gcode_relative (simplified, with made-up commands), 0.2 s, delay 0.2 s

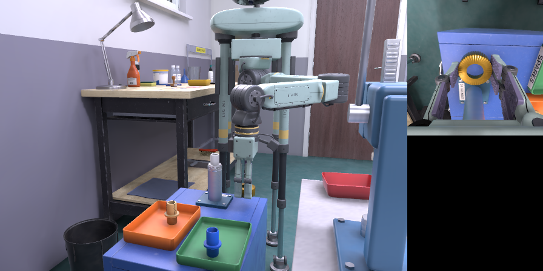R 737 -36 55, 0 0 -100, 98 -18 0, 52. Camera 1540 -42 363, -97 -13 -20, -13 99 -1

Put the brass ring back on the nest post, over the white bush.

G91 G1 X-0.8 Y-3.1 Z44.2 A0.0 B-0.1 C3.6 S42.4
